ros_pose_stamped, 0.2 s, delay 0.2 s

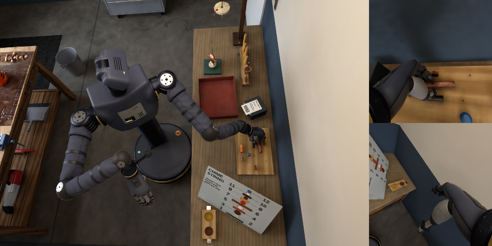R 497 -74 1263, 0 0 -100, 100 0 0, 96, tips 15 -12 123, 21 106 124, 4 106 125, -13 107 122, -28 104 102. L 444 614 816, 42 -3 -91, -6 -100 1, 14, tips 15 -26 124, 15 -67 126, 6 -44 74, -10 -40 66, -21 -39 59. Camera 783 125 2424, -39 7 -92, 43 90 -12
right_pose: {position: {x: 0.4970, y: -0.0737, z: 1.2628}, orientation: {x: 0.707, y: 0.707, z: 0.000, w: 0.000}}
right_gripper: {position: 0.0960}
right_thumb: {thumb_x: 0.0149, thumb_y: -0.0120, thumb_z: 0.1231}
right_index: {index_x: 0.0211, index_y: 0.1056, index_z: 0.1242}
right_middle: {middle_x: 0.0039, middle_y: 0.1062, middle_z: 0.1253}
right_ring: {ring_x: -0.0125, ring_y: 0.1067, ring_z: 0.1216}
right_little: {little_x: -0.0281, little_y: 0.1044, little_z: 0.1022}
left_pose: {position: {x: 0.4439, y: 0.6143, z: 0.8161}, orientation: {x: 0.976, y: -0.030, z: 0.215, w: 0.010}}
left_gripper: {position: 0.0143}
left_thumb: {thumb_x: 0.0146, thumb_y: -0.0262, thumb_z: 0.1243}
left_index: {index_x: 0.0152, index_y: -0.0671, index_z: 0.1256}
left_middle: {middle_x: 0.0064, middle_y: -0.0440, middle_z: 0.0739}
left_ring: {ring_x: -0.0098, ring_y: -0.0400, ring_z: 0.0658}
left_little: {little_x: -0.0213, little_y: -0.0387, little_z: 0.0593}

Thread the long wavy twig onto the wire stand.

right_pose: {position: {x: 0.4968, y: -0.0738, z: 1.2629}, orientation: {x: 0.707, y: 0.707, z: 0.000, w: 0.000}}
left_pose: {position: {x: 0.4444, y: 0.6144, z: 0.8077}, orientation: {x: 0.976, y: -0.030, z: 0.216, w: 0.009}}
left_gripper: {position: 0.0090}
left_thumb: {thumb_x: 0.0152, thumb_y: -0.0312, thumb_z: 0.1243}
left_index: {index_x: 0.0153, index_y: -0.0619, index_z: 0.1256}
left_middle: {middle_x: 0.0062, middle_y: -0.0442, middle_z: 0.0734}
left_ring: {ring_x: -0.0098, ring_y: -0.0402, ring_z: 0.0653}
left_little: {little_x: -0.0211, little_y: -0.0386, little_z: 0.0592}
